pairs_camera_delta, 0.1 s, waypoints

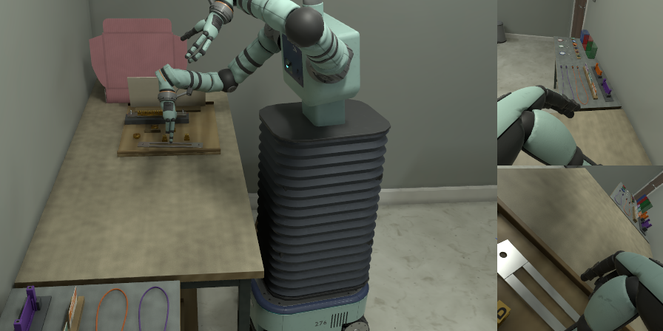R -268 -107 1957, -2 89 46, 6 46 -89, 57, tips 13 -9 104, 13 85 105, 6 37 62. L -161 -307 1461, -79 56 25, -23 -65 72, 81, tips 13 10 103, 18 -89 104, 3 -89 105. Base. Camera 860, 2 -89 -46

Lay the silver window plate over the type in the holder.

R: position x=+0 y=+7 z=+3 rotation rx=-0.1 ry=+0.5 rz=+0.0 grip=-19 thumb thumb_x=+0 thumb_y=+15 thumb_z=-10 index index_x=+0 index_y=-12 index_z=-10 middle middle_x=+0 middle_y=+0 middle_z=+0 | L: position x=+0 y=+0 z=+0 | base forward=+0 left=+0 turn_left=+0.0
